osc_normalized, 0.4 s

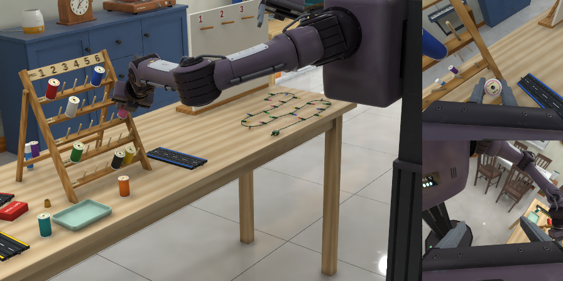R 347 -32 415, -36 76 -55, 73 59 34, 110. L 708 252 200, 74 -34 -58, -59 -74 -32, 29. Camera -642 1515 782, 59 -72 -36, -78 -62 -4

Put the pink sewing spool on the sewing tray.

[-0.002, 0.001, 0.001, 0.000, 0.000, 0.000, -1.00, -0.121, 0.007, 0.203, 0.000, 0.000, 0.000, 1.00]
